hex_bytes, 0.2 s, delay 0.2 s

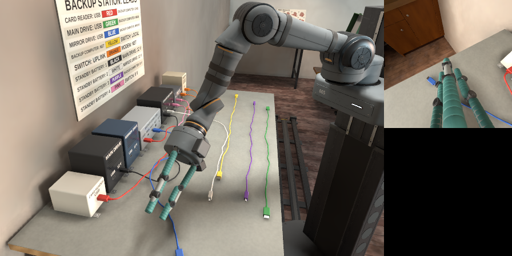R -78 454 490, -41 57 -71, -89 -41 18, 31. Base. Camera 552, 1 45 89, 100 -1 0

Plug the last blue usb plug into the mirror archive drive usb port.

84175485A9538766E9C1B800800800
